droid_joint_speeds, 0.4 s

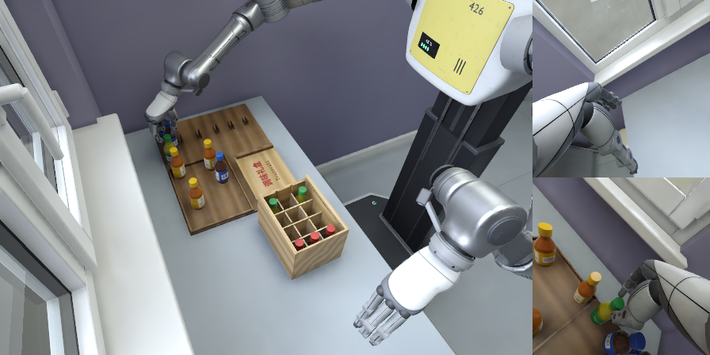R joints 52 52 -68 65 74 -31 7, 775 -403 135, 0 0 -100, 95 32 0, 17, tips 15 27 134, 17 74 136, 7 47 80, -11 43 71. L joints 16 37 2 126 28 -103 30, 566 410 332, 0 0 -100, -98 -17 0, 104, tips 9 10 133, 25 -112 135, 7 -113 135, -11 -113 131. Torso joints 841. Base. Camera 867 538 964, -28 -58 -76, -90 43 0

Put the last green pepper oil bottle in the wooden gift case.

[-0.01, -0.05, 0.00, -0.09, 0.06, 0.02, -0.09, 0.83, 0.000, 0.000, 0.000, 0.000, 0.000, 0.000, 0.000, 0.000, 0.000, 0.000, 0.000, 0.000, 0.00, 0.00, 0.00, 0.00, 0.00, 0.00, 0.00, 0.00, 0.000, 0.000, 0.000, 0.000, 0.000, 0.000, 0.000, 0.000, 0.000, 0.000, 0.000, 0.000, 0.000, 0.000, 0.000, 0.000]
